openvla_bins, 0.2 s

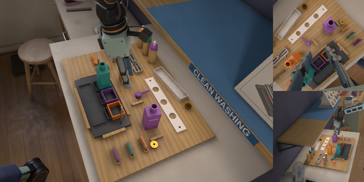R -27 -46 648, 15 63 76, -6 77 -63, 46. Base. Camera 671, 8 -62 -78

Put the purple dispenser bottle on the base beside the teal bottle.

155 154 116 132 111 104 85 128 128 128
